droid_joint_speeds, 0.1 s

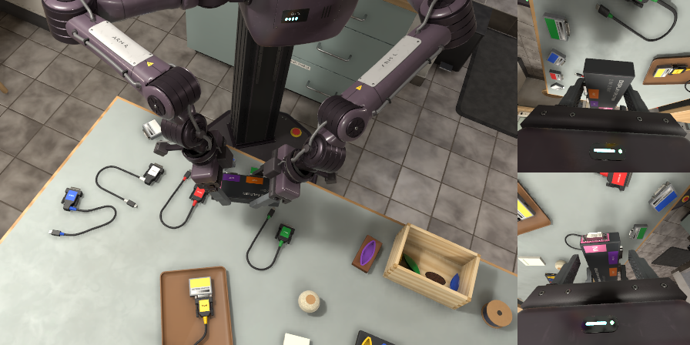R joints 107 76 -101 113 -72 18 60, 460 -270 982, 15 39 -91, -94 34 -1, 84. L joints 109 -5 -119 72 -30 39 79, 482 -205 964, -18 -50 -84, 94 -34 0, 66. Torso joints 702. Camera 926 -417 1895, -45 21 -87, 26 96 10

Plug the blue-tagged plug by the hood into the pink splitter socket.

[0.28, 0.44, 0.25, 0.07, -0.51, 0.32, -0.31, 0.47, 0.02, -0.01, 0.03, 0.05, -0.05, -0.07, 0.10, 0.49, -0.001]
